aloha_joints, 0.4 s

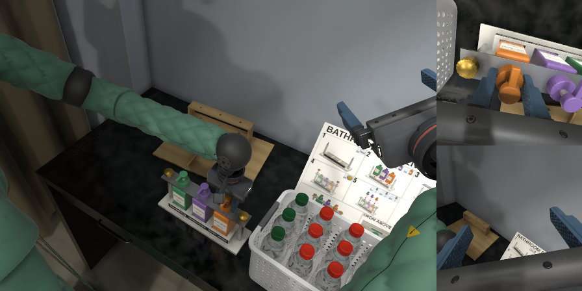R joints 1 36 40 126 -84 78 -55, 582 -511 630, 71 67 -21, 68 -59 43, 110. L joints 45 2 -80 89 44 -95 89, 563 -271 145, 0 0 -100, -14 99 0, 35. Torso joints 910. Base. Camera 129 -574 896, 55 44 -71, 66 -75 5
[0.778, 0.033, -1.402, 1.558, 0.768, -1.650, 1.561, 0.31, 0.021, 0.620, 0.698, 2.205, -1.467, 1.359, -0.964, 1.00, 0.910, 0.000, 0.000, 0.000]

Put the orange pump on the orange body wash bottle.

[0.791, 0.037, -1.416, 1.559, 0.782, -1.639, 1.488, 0.00, 0.021, 0.620, 0.698, 2.205, -1.467, 1.359, -0.964, 1.00, 0.910, 0.000, 0.000, 0.000]
